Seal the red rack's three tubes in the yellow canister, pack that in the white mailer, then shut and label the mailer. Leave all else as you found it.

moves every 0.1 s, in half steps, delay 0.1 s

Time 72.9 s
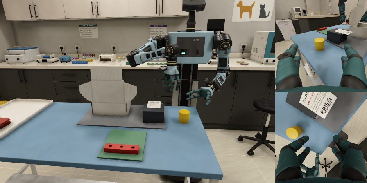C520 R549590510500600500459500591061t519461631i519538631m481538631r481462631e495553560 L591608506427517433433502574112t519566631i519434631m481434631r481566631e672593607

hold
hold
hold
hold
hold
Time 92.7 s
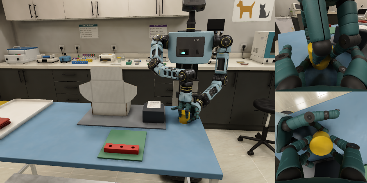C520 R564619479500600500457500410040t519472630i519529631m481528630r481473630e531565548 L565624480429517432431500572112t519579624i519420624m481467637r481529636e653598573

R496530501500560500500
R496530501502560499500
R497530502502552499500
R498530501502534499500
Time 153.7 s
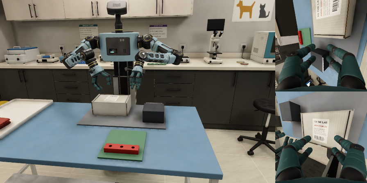C520 R444589526545587481412546505055t519467631i519539631m481537631r481467631e369560592 L494590523479574436514567573028t518522631i519478631m481478631r481522631e573557593

R394470535477498502500i500497500
R410476533480498503500 L500500503
R435482524485500504500
R462488513
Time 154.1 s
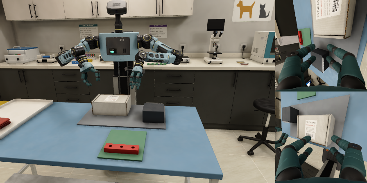C520 R428584531544585471411546499050t519467631i519533631m481534631r481467631e354557604 L494590523479574436514567573028t518522631i519478631m481478631r481522631e573557593

hold
hold
hold
hold
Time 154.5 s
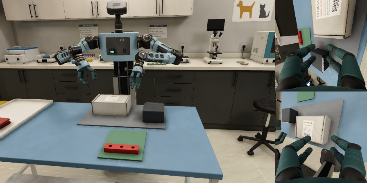C520 R421583533543584466410544497050t519467631i519533631m481533631r481467631e351556608 L494590523479574436514567573028t518522631i519478631m481478631r481522631e573557593

hold
hold
hold
hold
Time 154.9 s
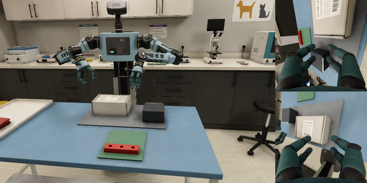C520 R421583533543584466410544497050t519467631i519533631m481533631r481467631e351556608 L494590523479574436514567573028t518522631i519478631m481478631r481522631e573557593

hold
hold
hold
hold
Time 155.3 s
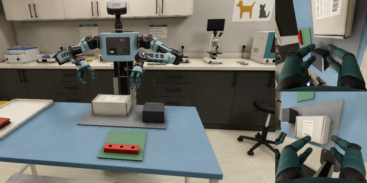C520 R421583533543584466410544497050t519467631i519533631m481533631r481467631e351556608 L494590523479574436514567573028t518522631i519478631m481478631r481522631e573557593

done
